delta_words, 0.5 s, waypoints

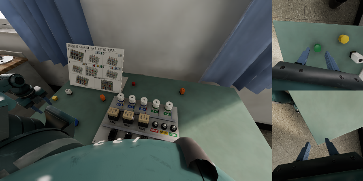R 521 380 -23, -1 100 0, 42 0 91, 50. L -536 499 330, 2 100 1, 39 -2 92, 51. Base. Head 25 47. Camera 549, 0 73 68, 100 0 0

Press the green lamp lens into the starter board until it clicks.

R right 0 L left 1 down 20 close 10 B500500500
